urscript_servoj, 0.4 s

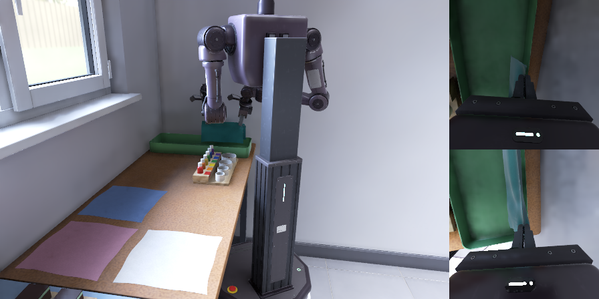R joints 0 25 -45 115 0 -81 -11, 405 -65 157, 39 1 -92, 81 -48 34, 2. L joints 0 -2 -20 101 23 -80 56, 501 98 157, 34 -9 -94, 81 -48 34, 2. Torso joints 884. Base. Camera -1191 689 606, 87 -36 -33, -38 -93 1
servoj([0.0044, 0.4333, -0.7890, 2.0080, -0.0013, -1.4202, -0.1950]) # right
rq_move(250) # right
servoj([-0.0074, -0.0383, -0.3483, 1.7604, 0.4071, -1.3892, 0.9767]) # left
rq_move(250) # left
set_torso([0.884])
set_base([0.000, 0.000, 0.0000])

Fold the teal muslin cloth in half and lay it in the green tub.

servoj([-0.0212, 0.4453, -0.7628, 1.9411, -0.0003, -1.3332, -0.1977]) # right
rq_move(248) # right
servoj([0.0150, -0.0873, -0.3418, 1.6420, 0.3822, -1.3028, 0.9721]) # left
rq_move(249) # left
set_base([0.000, 0.000, 0.0002])
